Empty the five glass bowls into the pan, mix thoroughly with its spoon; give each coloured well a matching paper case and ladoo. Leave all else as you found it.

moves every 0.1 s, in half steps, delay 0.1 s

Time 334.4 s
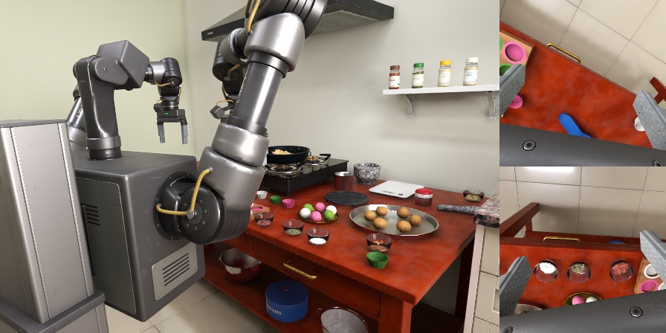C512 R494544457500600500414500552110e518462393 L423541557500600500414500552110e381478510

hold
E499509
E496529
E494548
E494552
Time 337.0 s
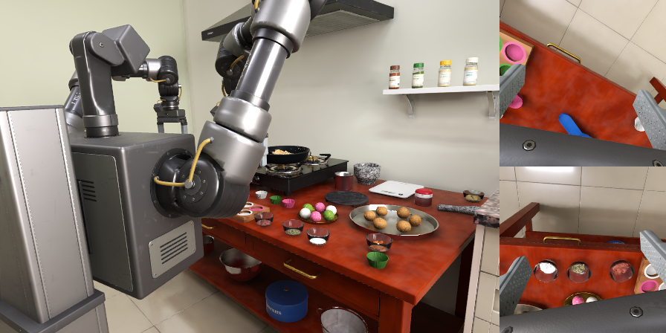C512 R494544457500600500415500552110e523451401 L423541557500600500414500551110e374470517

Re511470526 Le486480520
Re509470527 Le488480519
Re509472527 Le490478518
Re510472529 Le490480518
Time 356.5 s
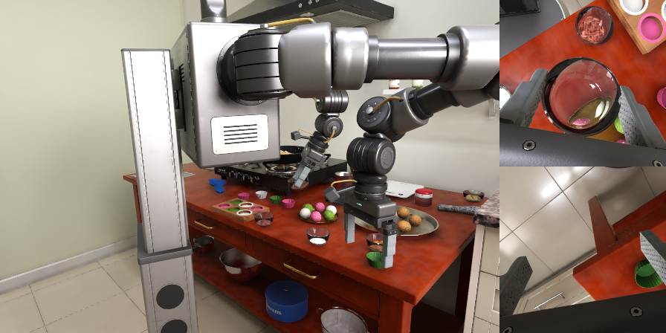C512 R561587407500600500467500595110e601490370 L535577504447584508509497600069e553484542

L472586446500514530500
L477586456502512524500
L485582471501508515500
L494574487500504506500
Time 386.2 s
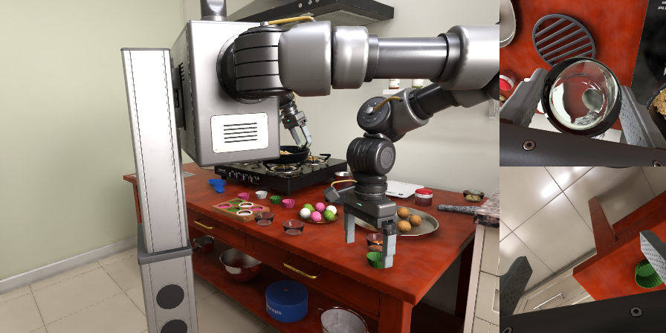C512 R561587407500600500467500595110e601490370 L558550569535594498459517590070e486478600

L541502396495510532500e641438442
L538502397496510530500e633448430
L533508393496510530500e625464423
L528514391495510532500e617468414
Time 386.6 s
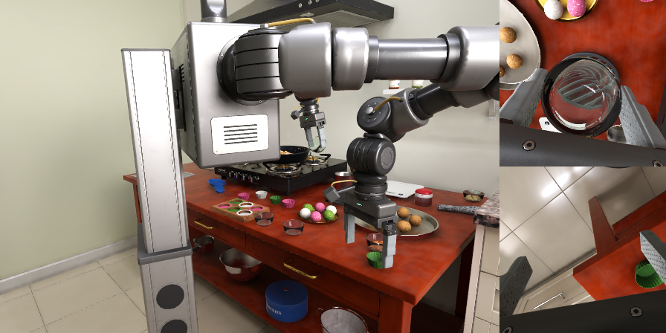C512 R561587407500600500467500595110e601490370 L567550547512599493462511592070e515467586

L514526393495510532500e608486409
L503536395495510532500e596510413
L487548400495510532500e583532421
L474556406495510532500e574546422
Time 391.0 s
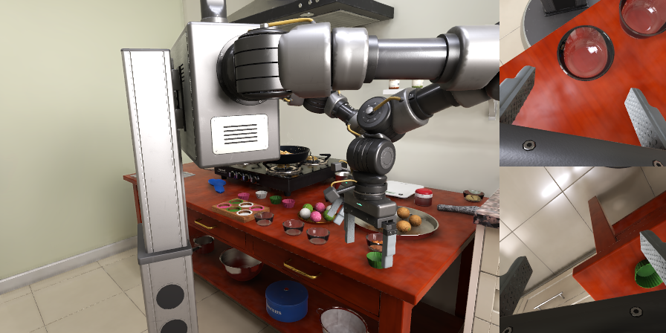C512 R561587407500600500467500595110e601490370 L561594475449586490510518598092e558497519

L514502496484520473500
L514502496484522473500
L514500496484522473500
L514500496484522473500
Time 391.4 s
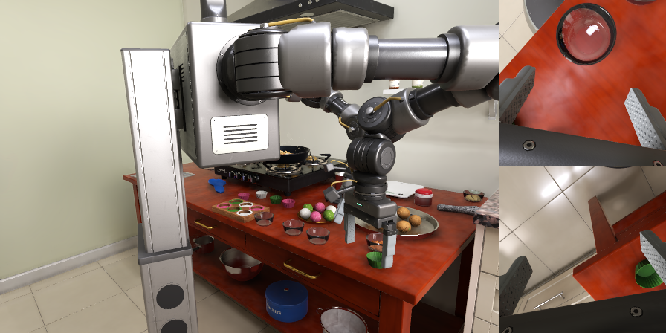C512 R561587407500600500467500595110e601490370 L564595474465593486530525592092e557495527

L514500496483520475500
L513500494483520475500
L515500495484522473500
L515500495482522472500
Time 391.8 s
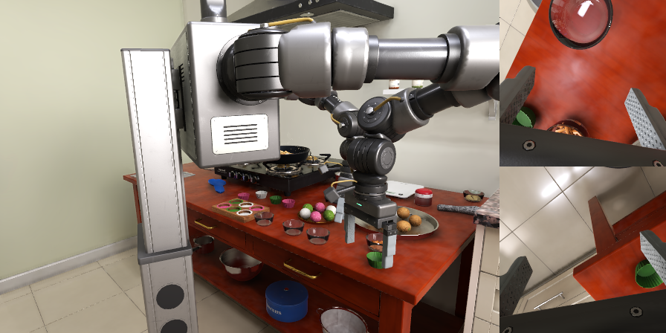C512 R561587407500600500467500595110e601490370 L567595473480596479548528583092e555494534

L515500495482522472500
L515498495484522473500e491498531
L517498493484522473500e489498530
L520498492483520475500
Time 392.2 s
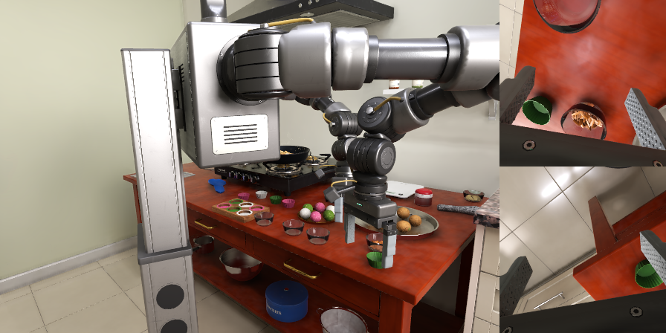C512 R561587407500600500467500595110e601490370 L570595472495595470566525570092e553493541

L520498492483520475500
L520498492484522473500
L522496491484522473500
L525496490482522472500
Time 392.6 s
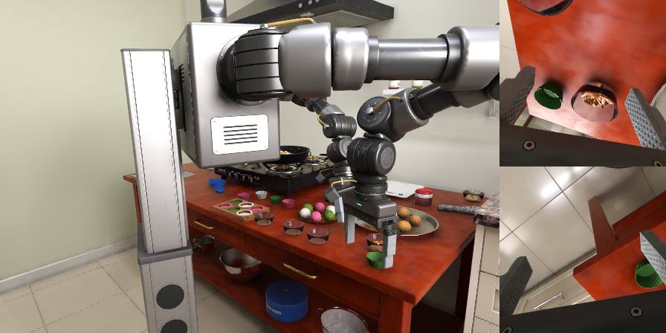C512 R561587407500600500467500595110e601490370 L574594470507591459581519556092e550496548

L525496490484520473500
L529496489484520473500
L537494485483520475500
L543496486485520478500e494516506
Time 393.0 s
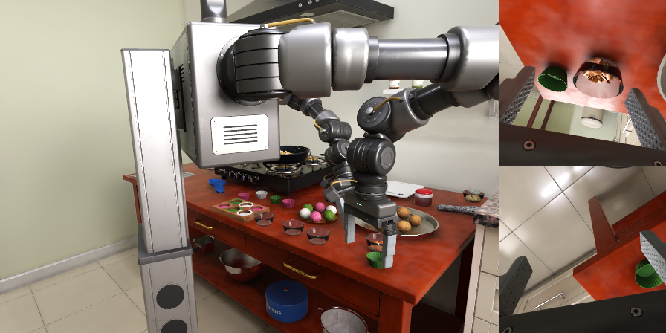C512 R561587407500600500467500595110e601490370 L580593468517583447591508541092e547501553

L538496488489514483500
L529496489493508489500
L515498493496504494500
hold
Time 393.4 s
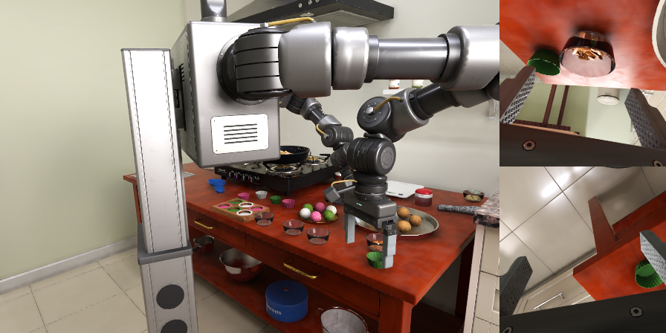C512 R561587407500600500467500595110e601490370 L588593465520577439595500532092e547503552

L499500502
hold
hold
hold
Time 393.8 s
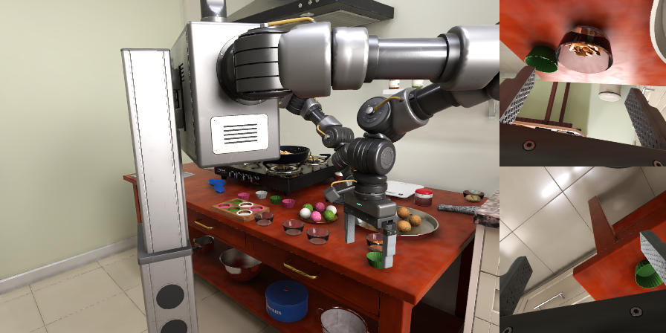C512 R561587407500600500467500595110e601490370 L588593465520576439595500532092e547503552

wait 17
L500510494
L502524488
L505540480
L507548475503500499500
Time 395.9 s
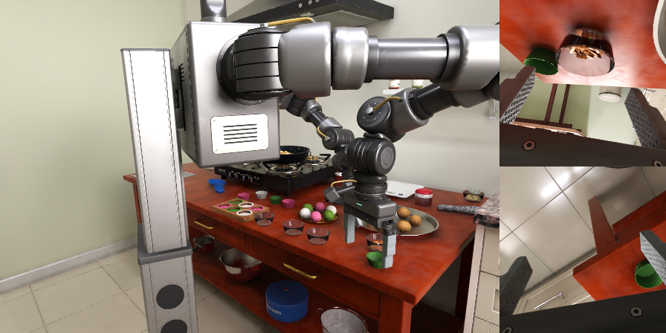C512 R561587407500600500467500595110e601490370 L588596464520576439595500532092e548507549

L507546473
L507540475
L507532481e506522472
L505524485
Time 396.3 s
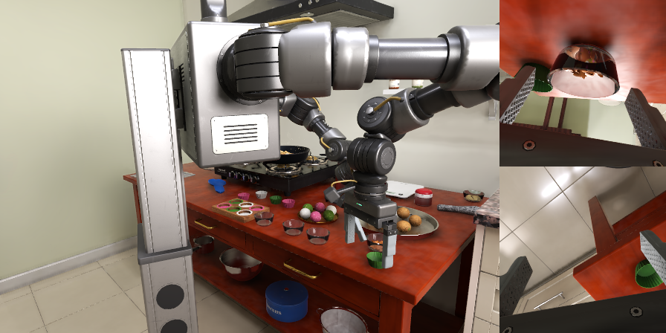C512 R561587407500600500467500595110e601490370 L590605458520577440595500532092e549514542

L503512492
L499504496
hold
L500500500500500500474
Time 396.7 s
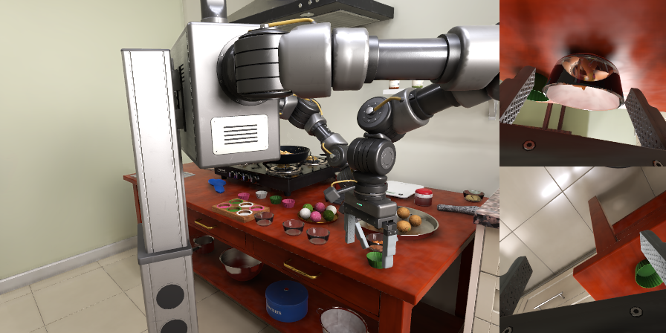C512 R561587407500600500467500595110e601490370 L590608457521577440595500532092e549515541

hold
hold
hold
hold
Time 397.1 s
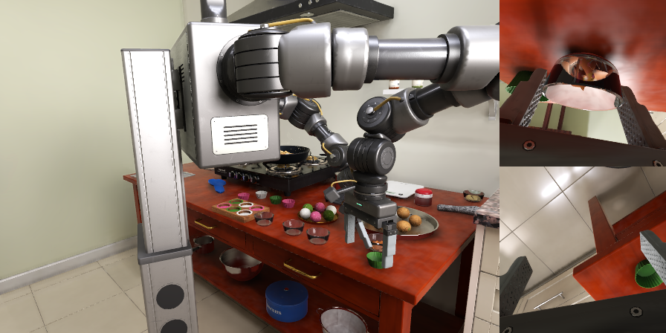C512 R561587407500600500467500595110e601490370 L590608457521577440595500532070e549515541

hold
L500498500500500500494
L500488500
L500476500
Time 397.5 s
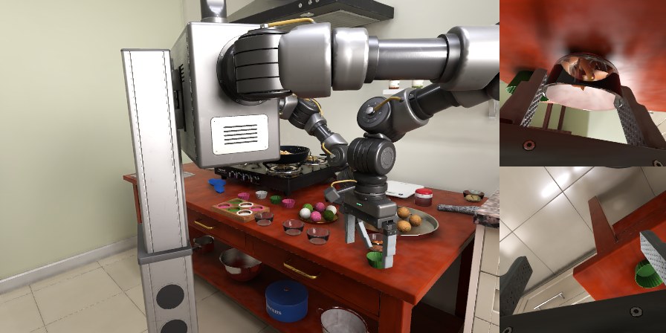C512 R561587407500600500467500595110e601490370 L590607457521577440595500532070e549514541

L499456502
L498444499
L500450500
L500468500e505472504
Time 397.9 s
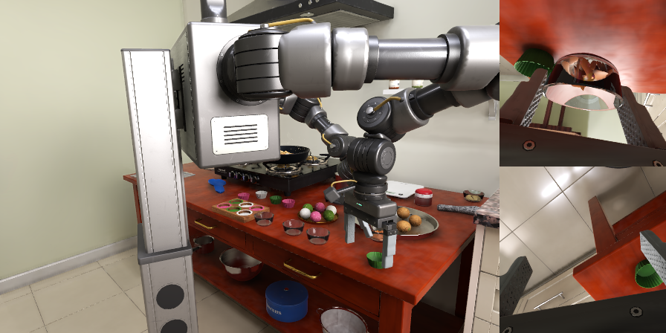C512 R561587407500600500467500595110e601490370 L590597457521577440595499532070e550508544

L500482500
hold
hold
hold
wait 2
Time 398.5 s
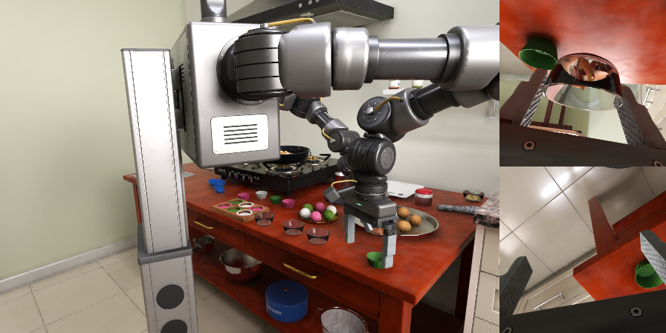C512 R561587407500600500467500595110e601490370 L590595457521577440595500532070e550505544

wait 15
L498490512503502499500
L494478528505506498500
L488460553510512495500
L483444572517516493500
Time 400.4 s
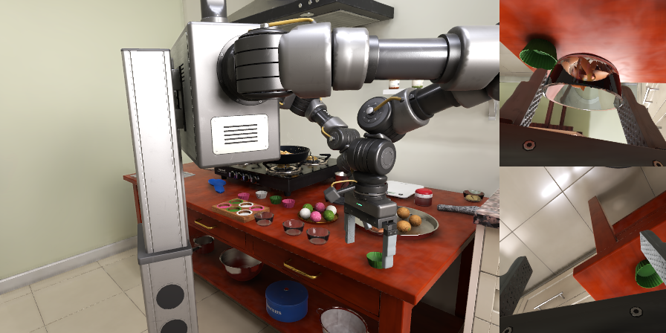C512 R561587407500600500467500595110e601490370 L589592461520578441596498529070e549500548

L481434584520518492500e487406544
L480430588520520492500e478400543
L480428593522522493500e472402543
L480428593522520493500
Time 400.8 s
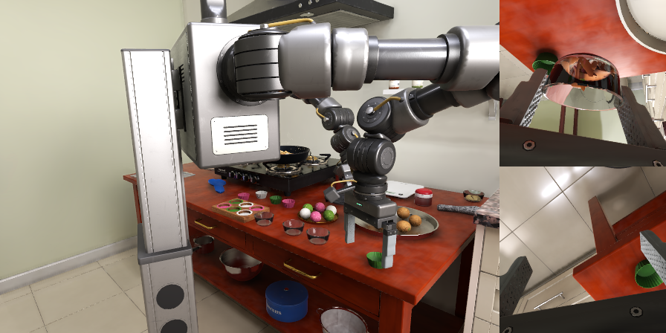C512 R561587407500600500467500595110e601490370 L586579478518585450598488515070e545480558

L481428591521520495500e457424549
L478430592522520493500
L480428593522520493500
L480428593522520493500
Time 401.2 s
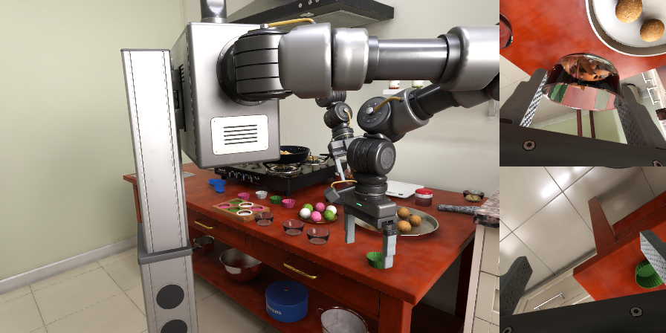C512 R561587407500600500467500595110e601490370 L582564497516591461598482499070e536465567

L481430589520520492500e446438534
L484436581519518494500e447454536
L488450564515514495500
L492470540510510497500
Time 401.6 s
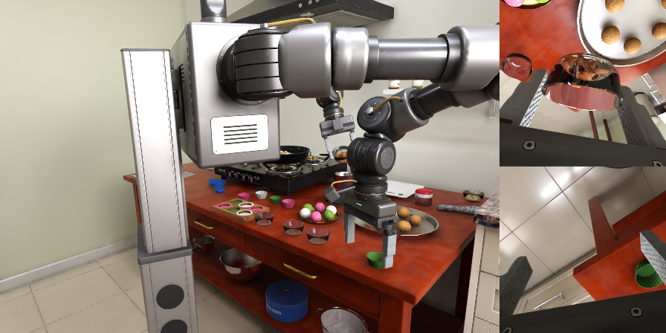C512 R561587407500600500467500595110e601490370 L578550515517594471596478483070e525454574

L497486520
hold
hold
hold
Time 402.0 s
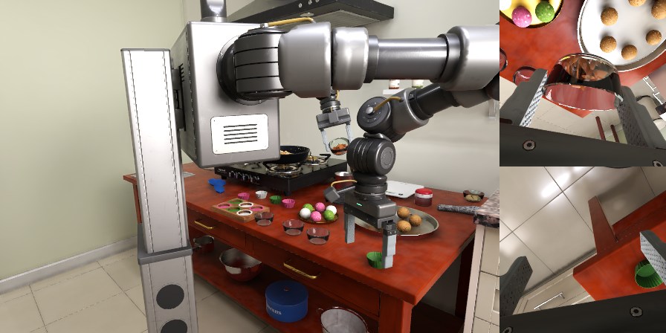C512 R561587407500600500467500595110e601490370 L577547519516595474595478479070e523453574

hold
L495498513503500499500
L492498533504500499500
L486498563504502499500
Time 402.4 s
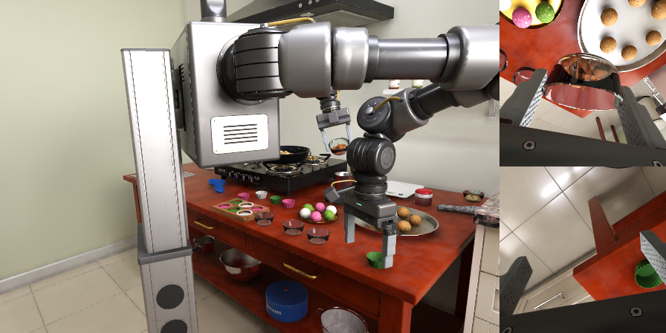C512 R561587407500600500467500595110e601490370 L577547521517595475595478479070e522452576

L480498588505506498500e447518549
L476500604505506498500e436522556
L475500612507506498500e436532554
L476500610508506496500e438522544
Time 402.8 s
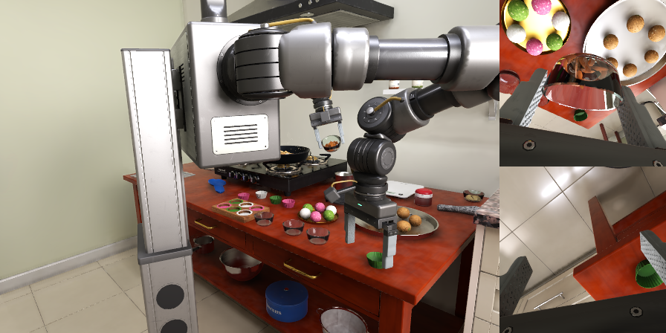C512 R561587407500600500467500595110e601490370 L573547540517596477594477475070e510457586

L473500612508506496500e437526541
L474498610508506496500e439524536
L473500612507506498500
L478500611507506498500e452518523
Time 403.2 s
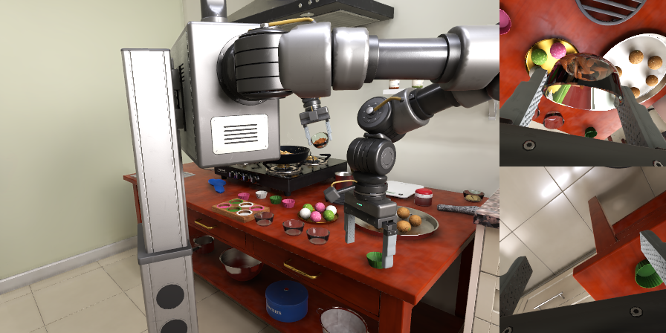C512 R561587407500600500467500595110e601490370 L567547563519597481592476469070e496462594

L476500610507506498500e457522521
L475500612510506497500
L476498610510506497500
L475498612508506496500
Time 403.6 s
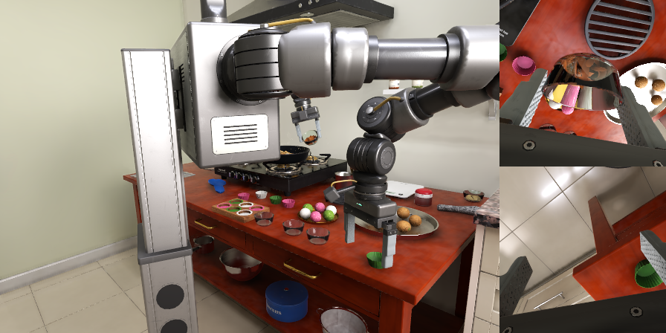C512 R561587407500600500467500595110e601490370 L562547586519597486590477464070e488465598

L475502612507506498500e480520510
L475504612507506498500e489516507
L476508610507504498500e499508502
L478510611505504498500
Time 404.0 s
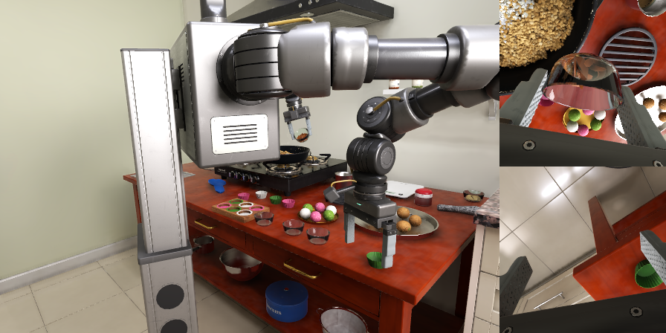C512 R561587407500600500467500595110e601490370 L557547610520597489588477459070e485468599

L477510607505502498500
L476512604511502493500e509524503
L478516594517500489500e486534510
L481512567521500482500
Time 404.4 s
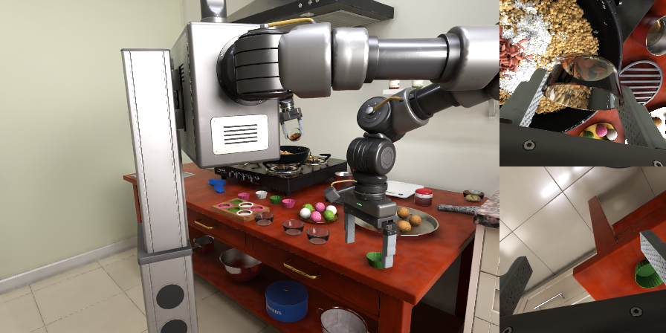C512 R561587407500600500467500595110e601490370 L552550632523597493586476456070e486472600

L490502535528500476500
L495494509531500473500
L497490497529500472500
L500490494529500472500
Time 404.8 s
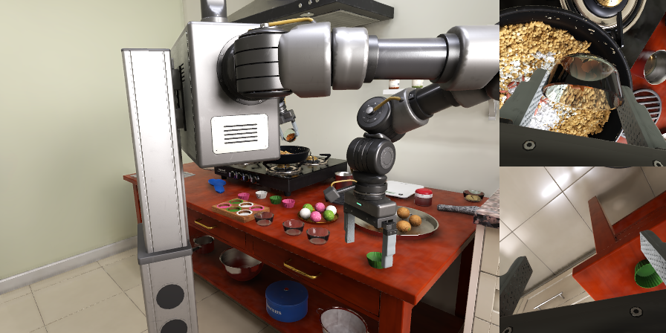C512 R561587407500600500467500595110e601490370 L549551639539591512582471451070e466478603

L499494496528500474500
L498496495528500474500
L496494494528500474500
L496490492529500472500
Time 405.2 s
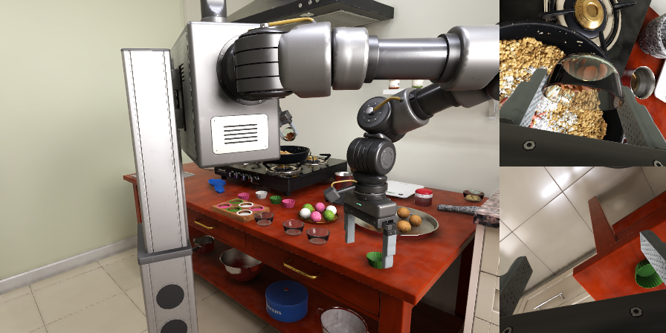C512 R561587407500600500467500595110e601490370 L549550639555578530576468444070e450484602

L496490492529502472500
L496492492528502474500
L494496494530500475500
L494496494529500472500
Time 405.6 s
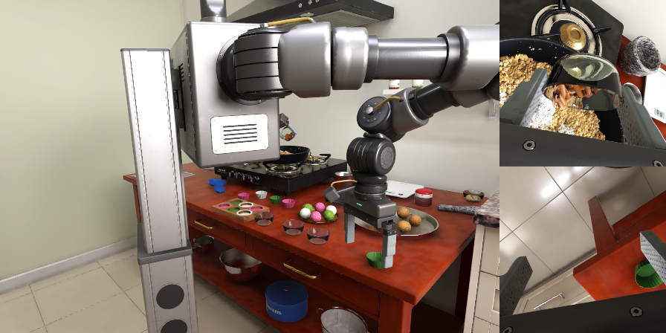C512 R561587407500600500467500595110e601490370 L548548637568558544570466437070e439489600

L494494492529500472500
L494492494529500472500
L494494494528500474500
L494496492528500474500
